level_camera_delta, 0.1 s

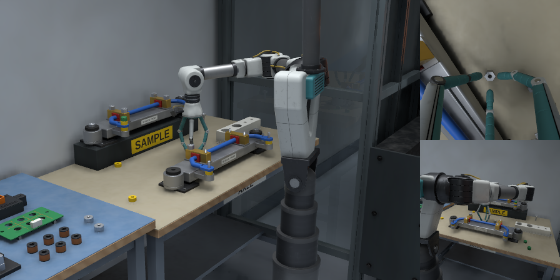R -67 780 2182, 0 100 0, 6 0 100, 36, tips 0 -25 200, 20 12 200, -21 12 200. Base. Camera 1648, 0 32 95, 100 0 0

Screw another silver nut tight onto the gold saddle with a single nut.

R499509499500499501501t500500500i500500500m500500500 B500500500
